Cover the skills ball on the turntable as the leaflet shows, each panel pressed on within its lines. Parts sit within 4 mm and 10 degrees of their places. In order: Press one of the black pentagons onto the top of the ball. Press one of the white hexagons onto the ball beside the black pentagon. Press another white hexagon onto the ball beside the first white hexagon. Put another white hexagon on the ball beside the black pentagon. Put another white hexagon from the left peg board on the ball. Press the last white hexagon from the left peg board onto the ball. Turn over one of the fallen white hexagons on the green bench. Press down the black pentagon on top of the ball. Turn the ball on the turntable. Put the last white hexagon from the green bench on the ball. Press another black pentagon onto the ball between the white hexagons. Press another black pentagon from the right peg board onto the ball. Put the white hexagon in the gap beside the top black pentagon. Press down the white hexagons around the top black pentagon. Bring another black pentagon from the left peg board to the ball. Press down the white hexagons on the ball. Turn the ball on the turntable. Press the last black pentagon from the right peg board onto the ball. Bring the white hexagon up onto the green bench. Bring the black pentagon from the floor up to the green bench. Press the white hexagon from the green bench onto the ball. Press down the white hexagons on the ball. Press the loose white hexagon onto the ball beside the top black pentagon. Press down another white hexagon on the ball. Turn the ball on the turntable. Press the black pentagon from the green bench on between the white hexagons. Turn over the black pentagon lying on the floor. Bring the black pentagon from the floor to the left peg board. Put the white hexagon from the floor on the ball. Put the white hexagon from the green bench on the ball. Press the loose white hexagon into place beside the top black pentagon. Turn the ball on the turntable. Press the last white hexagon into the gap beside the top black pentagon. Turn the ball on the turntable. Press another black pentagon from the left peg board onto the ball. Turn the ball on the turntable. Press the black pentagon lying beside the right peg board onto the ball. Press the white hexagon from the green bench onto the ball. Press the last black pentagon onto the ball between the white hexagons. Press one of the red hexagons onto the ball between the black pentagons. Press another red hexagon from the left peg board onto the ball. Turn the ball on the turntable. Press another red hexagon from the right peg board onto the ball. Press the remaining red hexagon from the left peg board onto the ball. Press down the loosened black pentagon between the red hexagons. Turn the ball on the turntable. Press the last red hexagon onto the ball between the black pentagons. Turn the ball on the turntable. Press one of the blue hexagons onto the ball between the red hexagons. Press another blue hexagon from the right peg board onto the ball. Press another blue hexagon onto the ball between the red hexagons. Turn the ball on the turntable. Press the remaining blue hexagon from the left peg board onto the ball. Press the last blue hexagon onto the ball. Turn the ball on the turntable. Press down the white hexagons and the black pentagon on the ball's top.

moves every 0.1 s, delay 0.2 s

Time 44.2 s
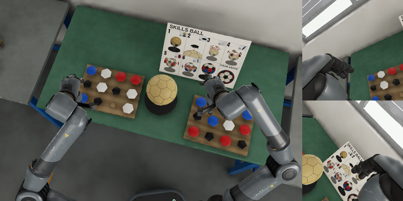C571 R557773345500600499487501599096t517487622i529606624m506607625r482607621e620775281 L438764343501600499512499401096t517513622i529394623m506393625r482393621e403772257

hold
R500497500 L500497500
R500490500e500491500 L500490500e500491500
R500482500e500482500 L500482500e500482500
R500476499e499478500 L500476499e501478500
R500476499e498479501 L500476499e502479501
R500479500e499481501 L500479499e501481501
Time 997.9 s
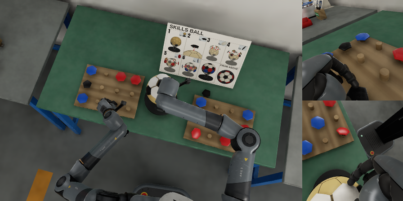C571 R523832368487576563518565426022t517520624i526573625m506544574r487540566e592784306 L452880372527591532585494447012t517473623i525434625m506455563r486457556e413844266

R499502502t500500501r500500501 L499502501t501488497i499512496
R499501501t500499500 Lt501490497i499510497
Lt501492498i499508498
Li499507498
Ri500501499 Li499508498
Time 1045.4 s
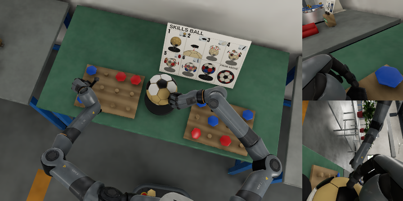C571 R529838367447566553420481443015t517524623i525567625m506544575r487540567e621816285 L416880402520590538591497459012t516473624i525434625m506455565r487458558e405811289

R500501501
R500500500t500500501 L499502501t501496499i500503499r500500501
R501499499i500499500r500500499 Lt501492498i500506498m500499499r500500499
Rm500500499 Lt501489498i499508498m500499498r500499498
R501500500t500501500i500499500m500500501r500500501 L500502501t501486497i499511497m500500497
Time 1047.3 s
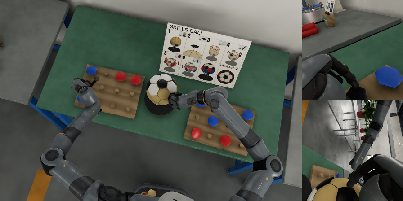C571 R530838366447566553420481443015t517525624i525568625m506544575r487540567e622816284 L416880402520590538591497459012t516474623i525435625m506455563r486458556e405811289

R502499498
R503498497
R504497495i500499500 Lt502488498i499510497
R506496493 Lt502489498i499509497
R510495491499500500500 Lt502490498i499508498
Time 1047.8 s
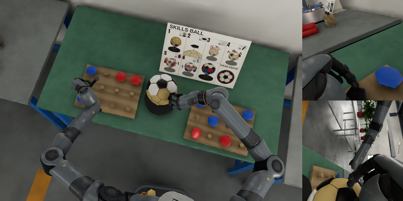C571 R531837366447566553420482443017t516524624i526570625m506544575r487540567e623815283 L416880402520590538591497459012t516474623i525435625m506455563r486458556e405810289

R515494485497502500500 Lt502491498i499507498
R522495479494505499500 Lt502492498i500506498
R528497472489508499500e526484471 Lt502493498i500505498
R533501466484511499500 Lt502494499i500504499
R538507463482513498500 Lt502492498i500506498
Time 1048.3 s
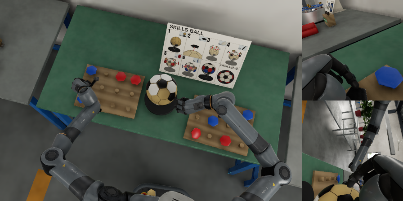C571 R538834358450569552417479447016t516524624i526569625m506544575r487540567e630812276 L416880402520590538591497459012t516474623i525435625m506455563r486458556e405810289

R540513461481513498500 Lt502487497i499511497m500500501r500500501
R540518460481513498500e519473453 Lt502486496i499512496
R539521460482513498500e513469455 Lt502485496i499513496
R538525461482512498500e508468458 Li499512496m500500499
R537527462482512499500 Lt502486497r500499499
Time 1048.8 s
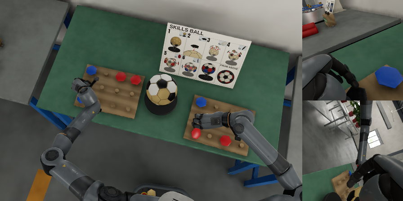C571 R559840337463585537407470477016t516524624i526569625m506544575r487540567e644800252 L416880402520590538591497459012t516474623i525435624m506455564r486458557e405811289

R536530462483512499500 Lt502487497
R535532463483511498500 Li499511497
R534534464483511498500
R532536464483512498500
R530538464482513498500 Lt502488497i499510497
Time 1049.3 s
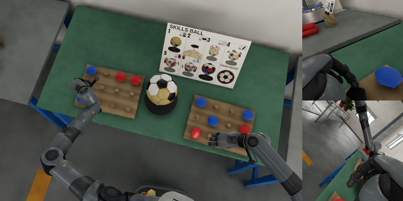C571 R580855314472595516405470509016t516524624i526569625m506544575r487540567e646782233 L416880402520590538591497459012t515473623i525435624m506455563r486457556e405810289

R528540465481513498500 Lt502489498i499509497
R526543466481513497500 Lt502490498
R522544468481514497500 Lt502491498i499508498
R516542473481513498500
R510538478483512498500
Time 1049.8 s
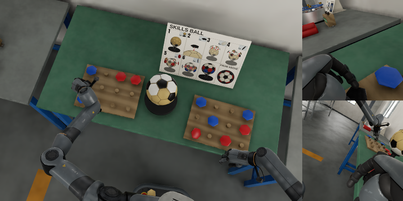C571 R596877294476596489411482541016t516524624i526569625m506544575r487540567e644777228 L416880402520590538591497459012t515473623i525435625m506455563r486457556e405810289

R504532483487509498500 Lt502492498i500507498
R500525488491506498500 Li500506498
R498518492 Lt502493498
R498512495499502499500
Lt501490498i499509498
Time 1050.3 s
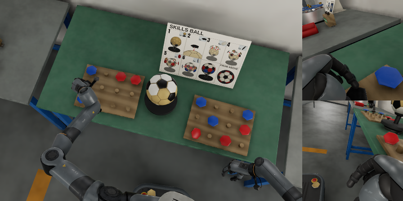C571 R601896281474591467420499560016t516524624i526569625m506544575r487540567e646788228 L416880402520590538591497459012t516473623i525435625m506455563r486457556e405810289

Lt502487497i499511496
Lt502485497i499513496
Lt502486497i499512496
Lt502487497
Lt502489497i499510497
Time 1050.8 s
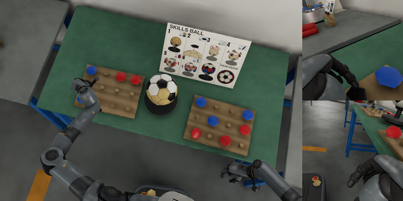C571 R601899280474591467422500562016t516524624i526569625m506544575r487540567e646790227 L416880402520590538591497459012t516474623i525435624m506455563r486457556e405810289

Li499509497
Lt502490498
Lt502492498i500507498m500500502r500501501
L500501500t502497499i500502499m500501506r500502505
Lt501502500i500497500m500501510r500501507
Lt501503500i501496500m500500507r500502509
Lt500504501i500495501m500500506
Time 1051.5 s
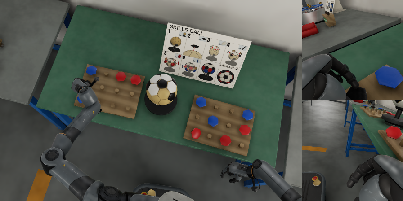C571 R600899280474591467421500562016t516524624i526569625m506544575r487540567e646790227 L416880402520590538591497459012t516474623i525434624m506456567r487458559e405810289

hold
Lt500503501i500497501
Lt500502500
hold
Lt500500499i500501500
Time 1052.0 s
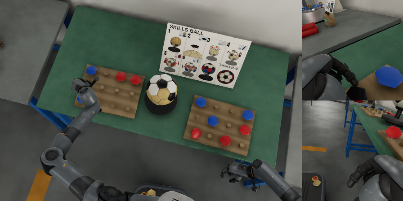C571 R600899280474591467421500562016t516524624i526569625m506544575r487540567e646790227 L416880402520590538591497459018t517478624i526429625m506456575r487460567e405810289

Lt500499500i500502500
R500501500 L500499500
R499501500 L500497500t500499500
R498502499 L500493500
R498503498 L500490500
